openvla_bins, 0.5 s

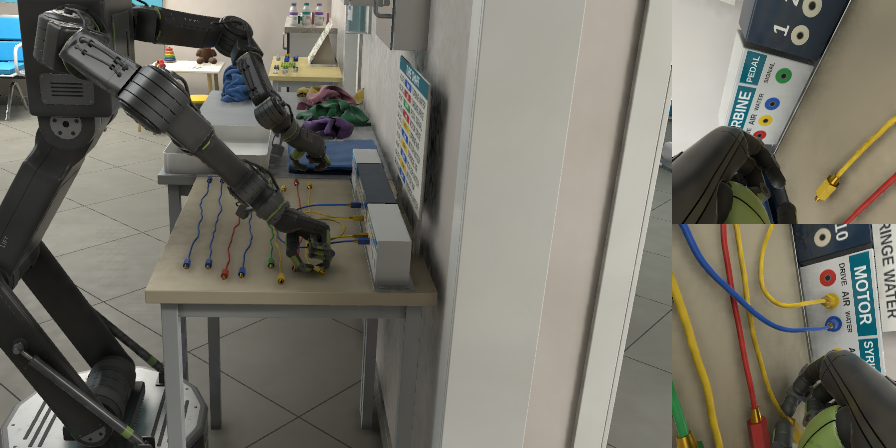R -37 99 1467, 25 95 -17, 87 -15 48, 0, tips 18 37 105, 19 55 106, 6 45 63, -10 42 56, -22 41 51. L -70 -145 1992, -6 60 80, -100 -1 -7, 6, tips 18 -32 106, 18 -62 108, 7 -44 74, -10 -40 66, -22 -39 59. Base. Camera 597, 3 -94 -34

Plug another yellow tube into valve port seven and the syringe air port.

128 128 128 128 128 128 0 128 128 128 128 128 128 128 128 128 128 128 128 128 128 128 129 168 123 128 131 129 15 128 128 128 128 128 128 128 128 128 128 128 128 128 128 128 128 128 128
